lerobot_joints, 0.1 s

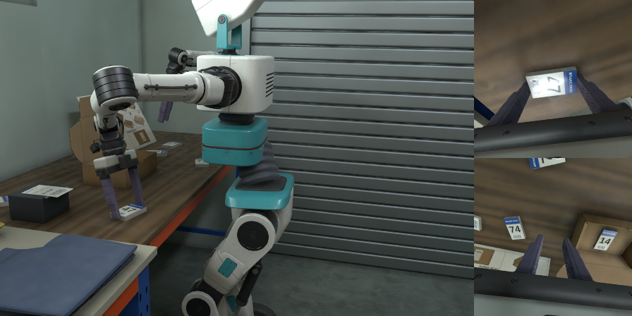R joints 111 65 -98 130 -89 86 -115, 401 -250 196, 26 0 -97, 0 100 0, 40. L joints 100 62 -124 122 -89 77 42, 295 297 17, -25 6 -97, -26 -97 1, 94. Torso joints 330. Base. Camera -255 1376 483, 20 -95 -25, -98 -21 3
{"right_j1.pos": 111.2, "right_j2.pos": 64.8, "right_j3.pos": -98.0, "right_j4.pos": 130.1, "right_j5.pos": -89.5, "right_j6.pos": 86.4, "right_j7.pos": -114.9, "right_grip.pos": 31, "left_j1.pos": 100.1, "left_j2.pos": 62.4, "left_j3.pos": -124.2, "left_j4.pos": 121.9, "left_j5.pos": -88.6, "left_j6.pos": 77.0, "left_j7.pos": 41.7, "left_grip.pos": 74, "t1.pos": 330.1, "forward.pos": 0.0, "left.pos": 0.0, "turn_left.pos": 0.0}

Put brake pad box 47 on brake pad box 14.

{"right_j1.pos": 111.3, "right_j2.pos": 64.8, "right_j3.pos": -97.9, "right_j4.pos": 130.1, "right_j5.pos": -89.4, "right_j6.pos": 86.5, "right_j7.pos": -115.0, "right_grip.pos": 32, "left_j1.pos": 100.1, "left_j2.pos": 62.2, "left_j3.pos": -124.3, "left_j4.pos": 122.2, "left_j5.pos": -89.2, "left_j6.pos": 76.9, "left_j7.pos": 42.4, "left_grip.pos": 71, "t1.pos": 329.9, "forward.pos": 0.0, "left.pos": 0.0, "turn_left.pos": 0.0}
